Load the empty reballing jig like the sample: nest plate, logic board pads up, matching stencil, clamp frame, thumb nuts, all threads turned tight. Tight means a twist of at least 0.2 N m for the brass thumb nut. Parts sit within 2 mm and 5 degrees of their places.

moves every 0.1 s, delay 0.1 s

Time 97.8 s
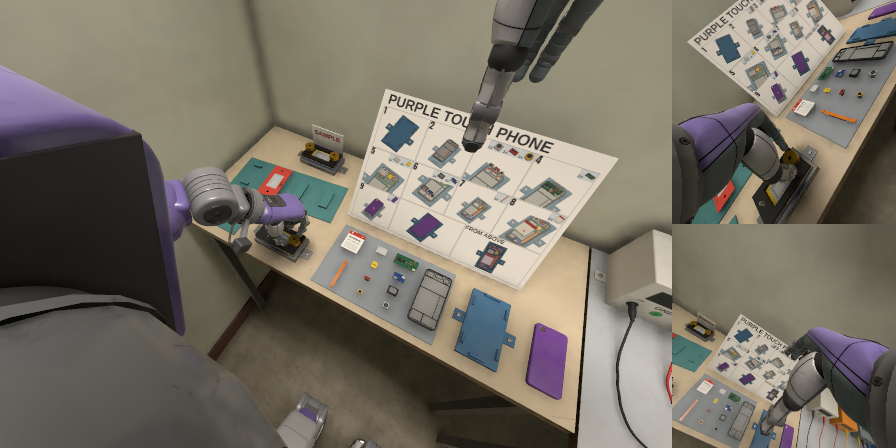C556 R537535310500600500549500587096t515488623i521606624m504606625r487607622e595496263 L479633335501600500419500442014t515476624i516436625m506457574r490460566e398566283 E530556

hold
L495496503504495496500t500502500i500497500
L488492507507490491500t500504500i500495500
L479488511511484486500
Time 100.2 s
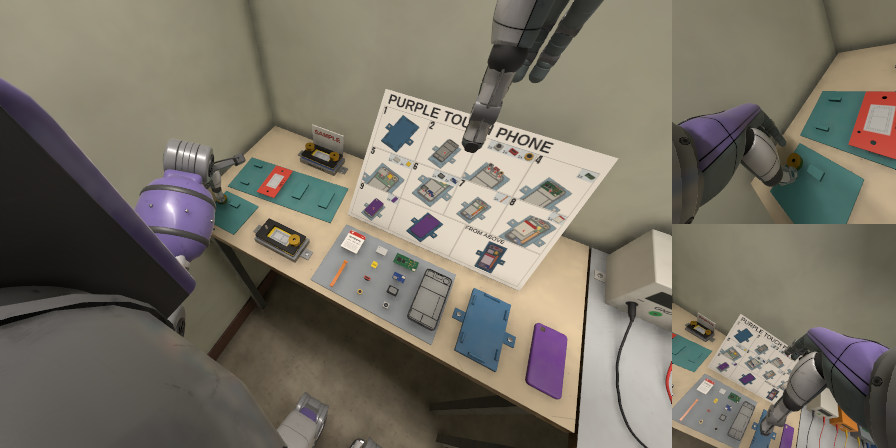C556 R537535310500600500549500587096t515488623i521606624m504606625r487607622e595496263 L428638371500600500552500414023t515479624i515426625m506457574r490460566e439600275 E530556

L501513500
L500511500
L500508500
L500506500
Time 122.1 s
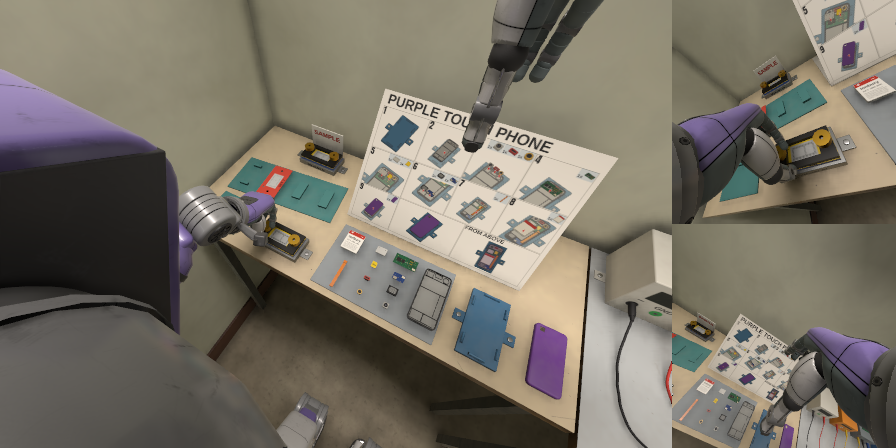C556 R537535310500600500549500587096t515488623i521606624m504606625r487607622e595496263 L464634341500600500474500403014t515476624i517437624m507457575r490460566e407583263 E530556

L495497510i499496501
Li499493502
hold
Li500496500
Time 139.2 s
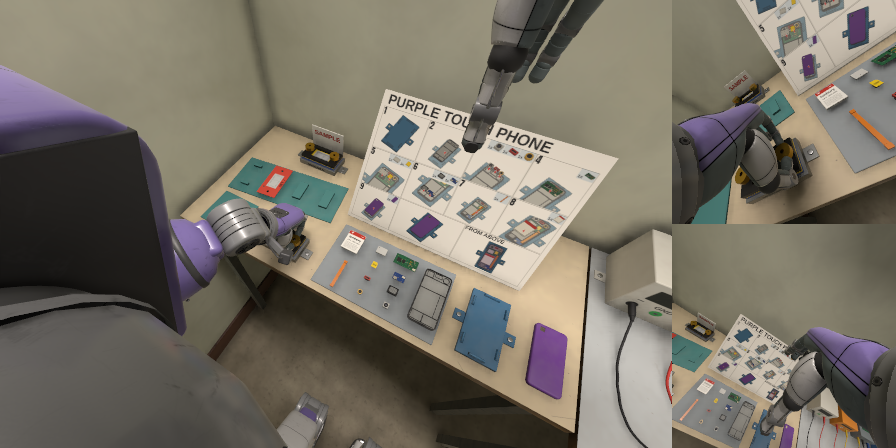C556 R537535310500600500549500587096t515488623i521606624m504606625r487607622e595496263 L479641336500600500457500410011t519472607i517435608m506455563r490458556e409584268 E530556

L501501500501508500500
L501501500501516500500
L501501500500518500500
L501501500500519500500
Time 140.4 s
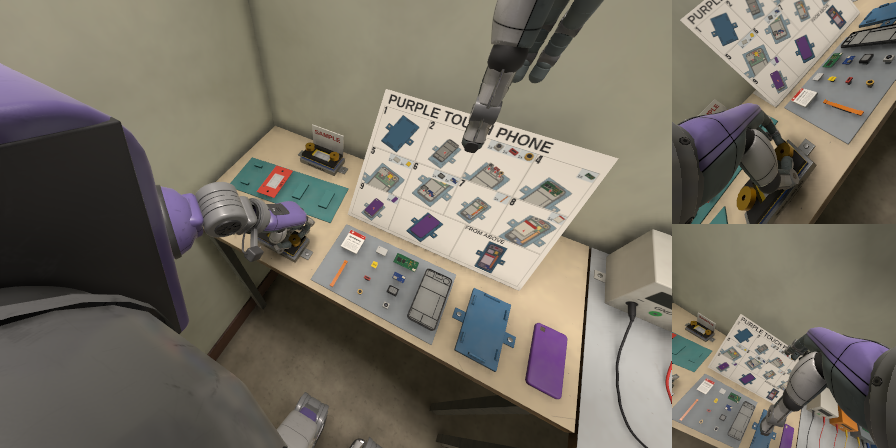C556 R537535310500600500549500587096t515488623i521606624m504606625r487607622e595496263 L479641336500600500420500440011t520472607i517436608m506455563r490457556e400566288 E530556

L501501500500519500500
L501501500500519500500
L501501500500518500500
L501501500501512500500
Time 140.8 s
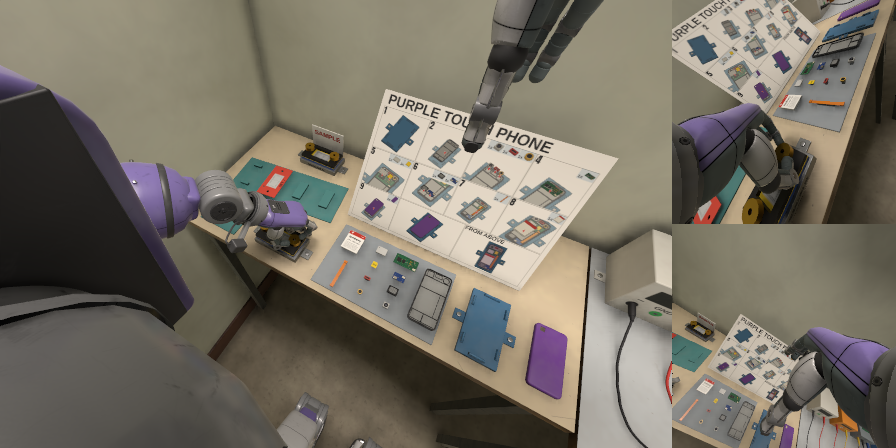C556 R537535310500600500549500587096t515488623i521606624m504606625r487607622e595496263 L479641336500600500407500464011t521472607i517436609m506455563r490457555e400558296 E530556

hold
L501501499500502500500
hold
hold
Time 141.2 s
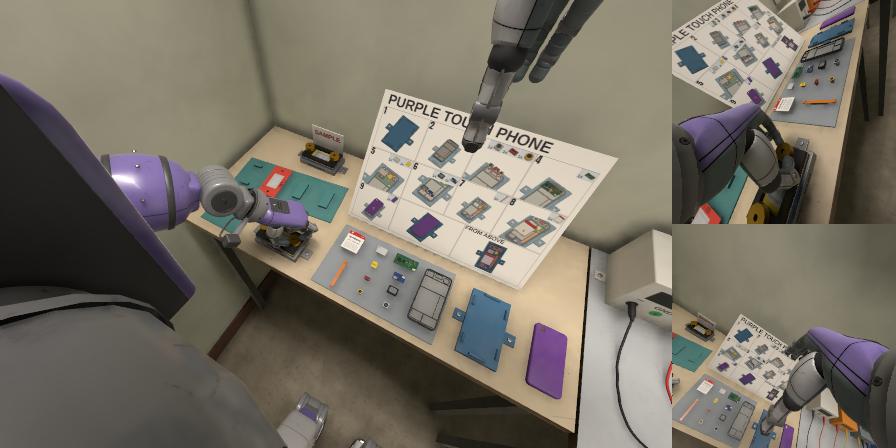C556 R537535310500600500549500587096t515488623i521606624m504606625r487607622e595496263 L479641337500600500405500470011t521472607i517436609m506455563r490457555e401558297 E530556

L501501499500509500500
L501501499500517500500
L501501499500520500500t495477487i505524483
L501501499500520500500
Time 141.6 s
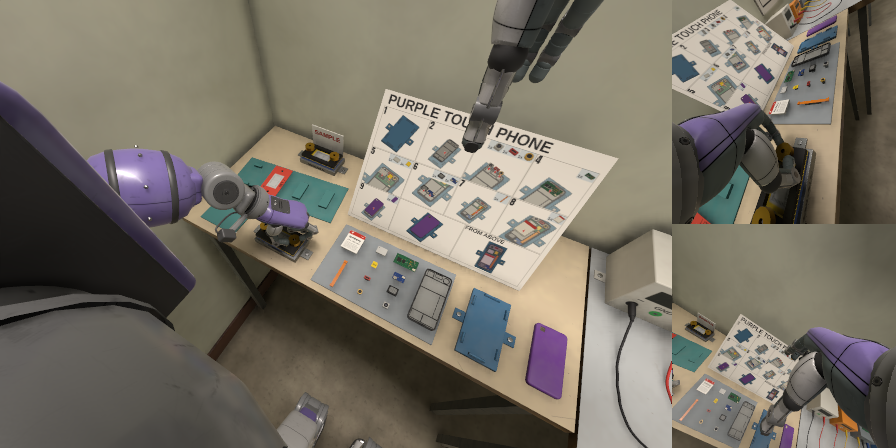C556 R537535310500600500549500587096t515488623i521606624m504606625r487607622e595496263 L480641337499600500401500488011t523472607i517435609m506455563r490457555e402558299 E530556

L501501499500520500500
L500501500500519500500
L500501501500512500500
hold
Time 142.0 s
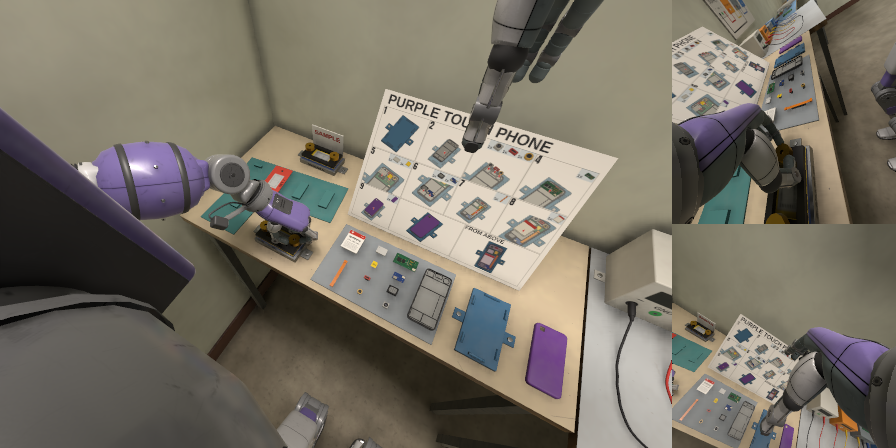C556 R537535310500600500549500587096t515488623i521606624m504606625r487607622e595496263 L480641336499600500401499511011t523471607i518435609m506455563r490457555e404561301 E530556

hold
Lt497482491i504520488
Lt497494498i501508497
Lt500501500i500499500
Lt500502500
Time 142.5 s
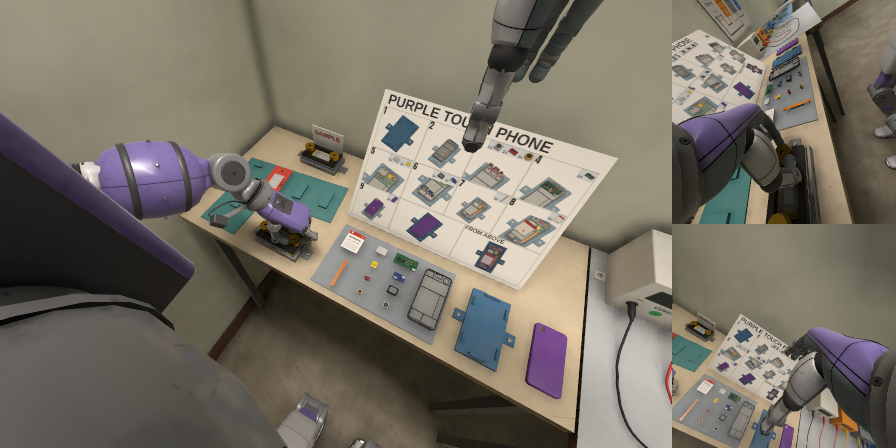C556 R537535310500600500549500587096t515488623i521606624m504606625r487607622e595496263 L480641336499600500401499512011t524471607i517435609m506455563r490457555e405561301 E530556

L500501501t499503500i500498500
Lt499503501i500498500
Lt498506500i499494499m500500502r500501502
Lt495510500i499489499m500501506r500501505
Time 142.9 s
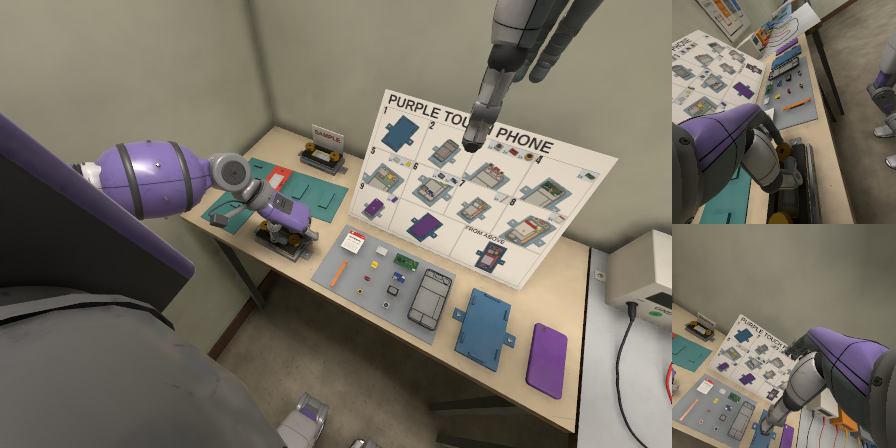C556 R537535310500600500549500587096t515488623i521606624m504606625r487607622e595496263 L480641336499600500401499512016t523475608i517433609m506455563r490457555e405561301 E530556

Lt494508500i499491499r500501505
Lt495504499m500500506r500501505
Li500499500m500500506r500501505
Lr500501505
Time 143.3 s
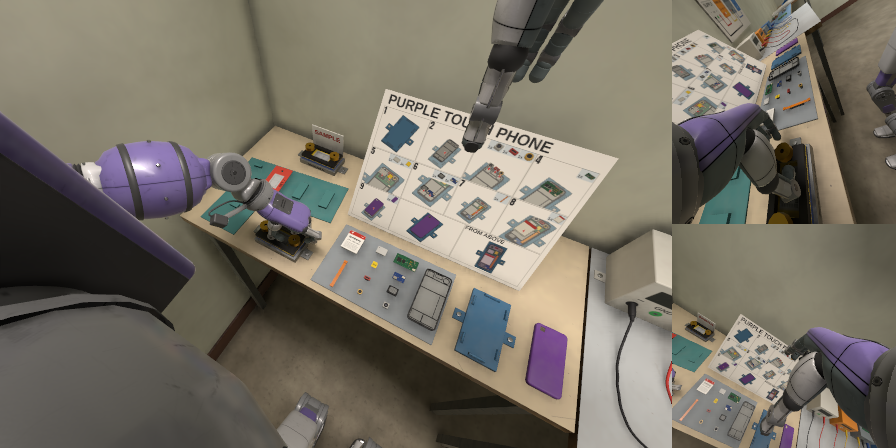C556 R537535310500600500549500587096t515488623i521606624m504606625r487607622e595496263 L480641336499600500401499512028t517483607i516423608m506456571r490459562e405561301 E530556

Lt499500500i500501500r500501503
Lr500501502
L500499500
L500491500
L500482500
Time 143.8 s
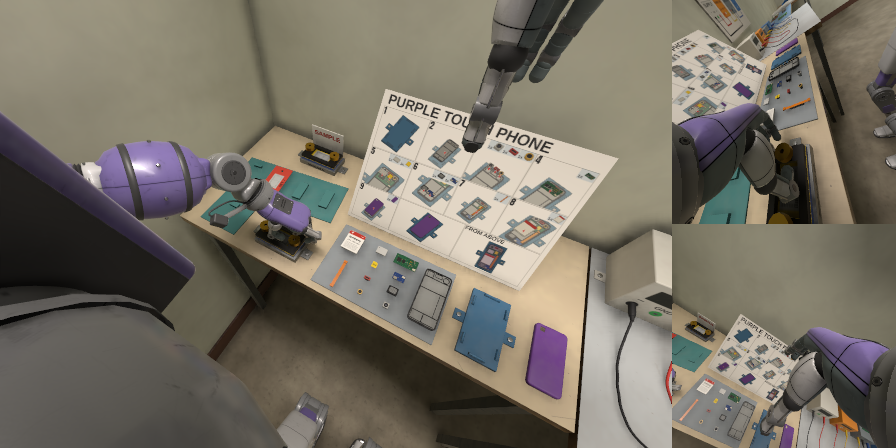C556 R537535310500600500549500587096t515488623i521606624m504606625r487607622e595496263 L480641336499600500401499512028t516483607i516424608m506456574r490460566e404560301 E530556

L499473502497501498500
L497468504494501496500
L493463510488500494500
L490460514482501491500
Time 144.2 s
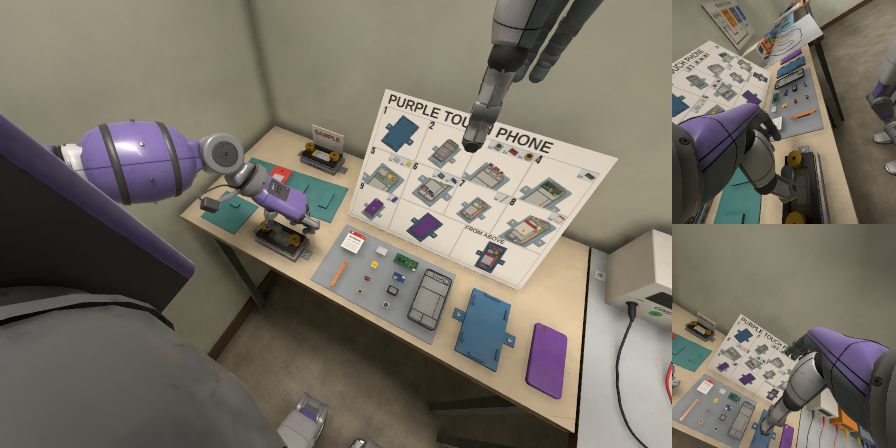C556 R537535310500600500549500587096t515488623i521606624m504606625r487607622e595496263 L479628337503600494401504513028t516483607i516424608m506456574r490460566e402554303 E530556

L491462514481502489500
L492467512483503490500
L494476509488503493500
L497484506492502495500
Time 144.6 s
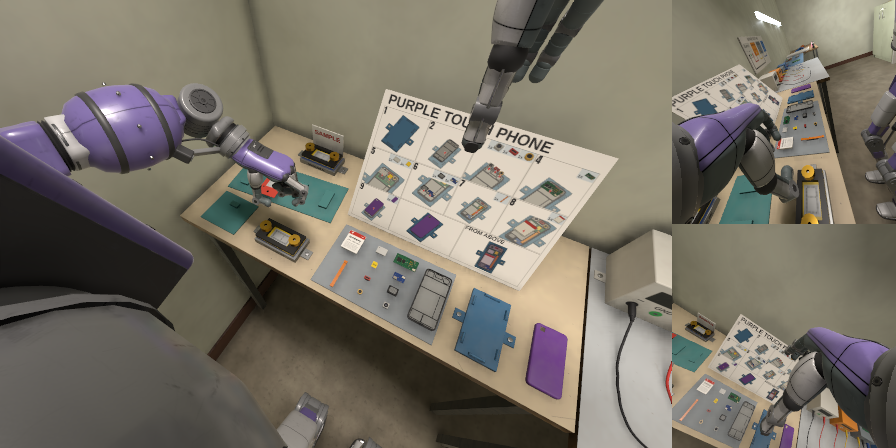C556 R537535310500600500549500587096t515488623i521606624m504606625r487607622e595496263 L476612342517593469403522513028t516483607i516424608m506456574r490460566e405556305 E530556

L498493502495501498500
hold
hold
hold
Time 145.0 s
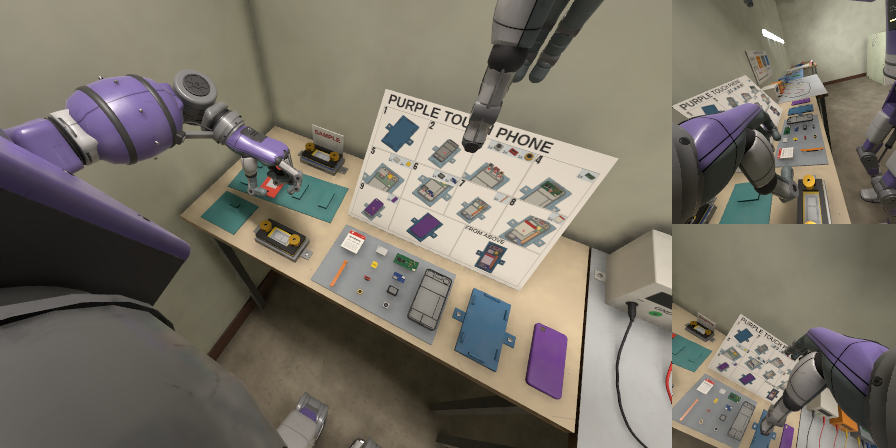C556 R537535310500600500549500587096t515488623i521606624m504606625r487607622e595496263 L475609343520591463404526513028t516483607i516424608m506456574r490460566e407557306 E530556

hold
hold
hold
hold
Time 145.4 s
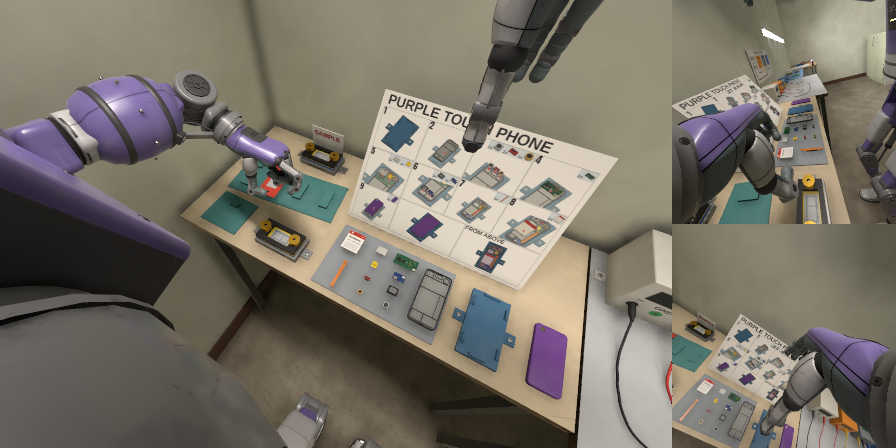C556 R537535310500600500549500587096t515488623i521606624m504606625r487607622e595496263 L475609343520591463404526513028t516483607i516424608m506456574r490460566e407557306 E530556

hold
hold
hold
hold
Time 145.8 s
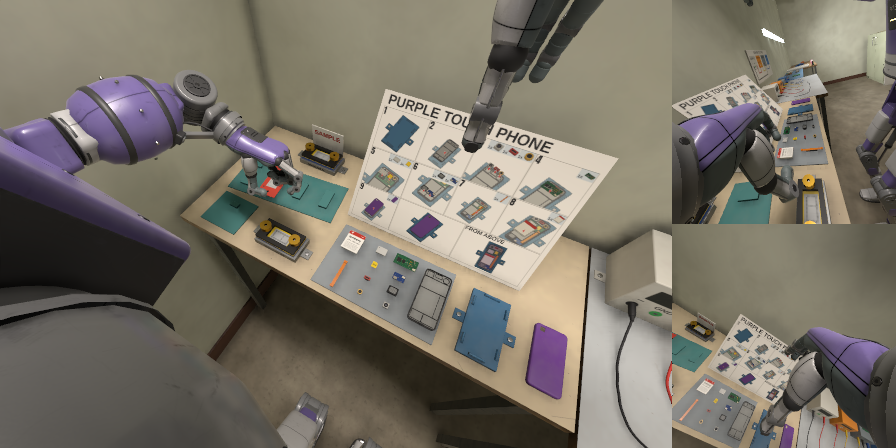C556 R537535310500600500549500587096t515488623i521606624m504606625r487607622e595496263 L475609343519591463404526512028t516483607i516424608m506456574r490460566e407557306 E530556

done
